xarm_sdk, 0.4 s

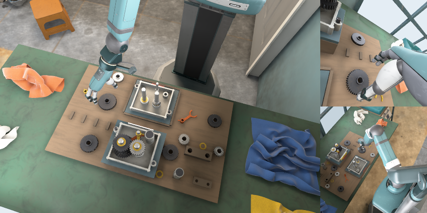R 582 -251 105, 0 0 -100, 89 -46 0, 87, tips 15 -4 125, 24 98 126, 7 98 126. Base. Camera 864 81 858, -38 -13 -92, -38 93 3
arm.set_servo_cartesian([582.4, -251.5, 105.4, -179.8, -0.1, 62.7])
arm.set_gripper_position(772)
arm.move_thumb(15.0, -4.3, 124.6)
arm.move_index(23.7, 97.6, 125.6)
arm.move_middle(6.5, 98.2, 125.8)
base.move(0.0, 0.0, 0.0)

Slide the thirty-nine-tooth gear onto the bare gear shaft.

arm.set_servo_cartesian([582.2, -256.7, 85.9, -180.2, 0.0, 62.2])
arm.move_thumb(15.1, -4.3, 124.6)
arm.move_index(24.4, 97.4, 125.5)
arm.move_middle(6.5, 97.8, 125.6)
